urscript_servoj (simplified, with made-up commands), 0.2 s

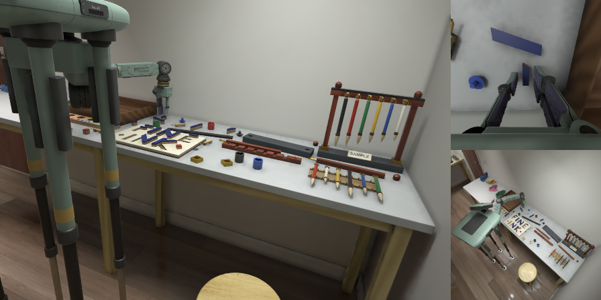R joints -33 94 86 83 87 95 146, 800 -88 846, 0 0 -100, 29 96 0, 30. Torso joints 617. Base. Camera -710 -598 1243, 93 8 -36, 12 -99 8
servoj([-0.5769, 1.6328, 1.4943, 1.4551, 1.5170, 1.6571, 2.5554])
rq_move(192)
set_torso([0.617])
set_base([0.000, 0.000, 0.0000])

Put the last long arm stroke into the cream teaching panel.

servoj([-0.5799, 1.6150, 1.5103, 1.4634, 1.5325, 1.6389, 2.5518])
set_base([0.000, 0.000, -0.0002])
